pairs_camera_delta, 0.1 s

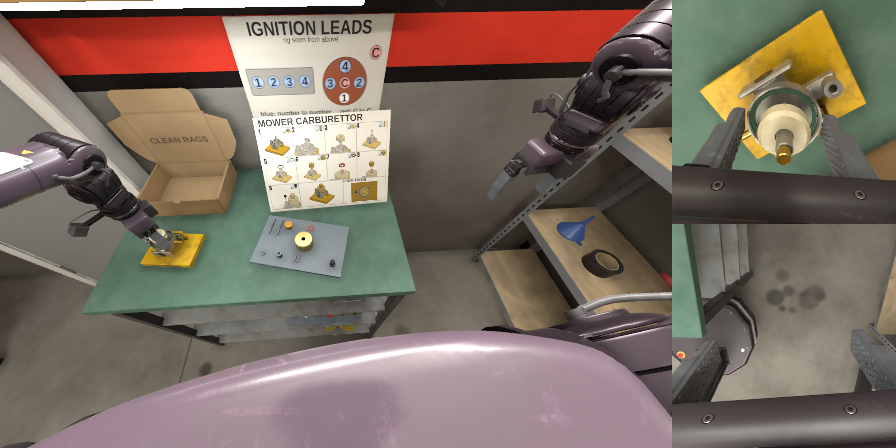R 404 -74 495, 0 57 82, 98 -15 11, 110. L -503 36 637, 0 57 82, -77 -52 36, 63. Base. Camera 631, 0 -57 -82

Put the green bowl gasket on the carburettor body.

R: position x=+0 y=+0 z=+0 rotation rx=+0.1 ry=+0.0 rz=+0.0 | L: position x=+0 y=-7 z=-9 rotation rx=+0.1 ry=+0.0 rz=+0.0 grip=+6 | base forward=+0 left=+0 turn_left=+0.0
